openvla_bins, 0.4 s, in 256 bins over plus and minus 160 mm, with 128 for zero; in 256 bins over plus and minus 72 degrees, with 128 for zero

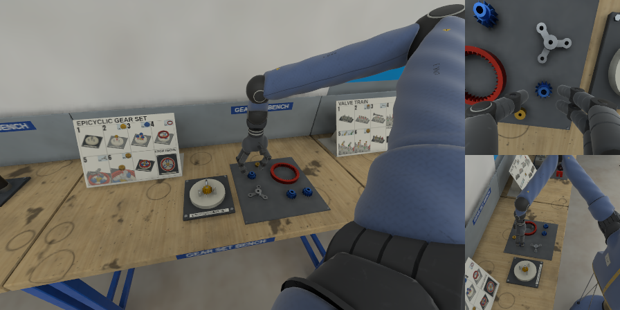R 94 59 800, 1 80 60, -97 15 -18, 52, tips 0 -38 176, 15 37 178, -15 37 178. Head -33 37. Camera 587, 0 -80 -60

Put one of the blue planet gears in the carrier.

129 149 143 128 128 128 88 128 128 128 128 128 128 128 128 128 128 128
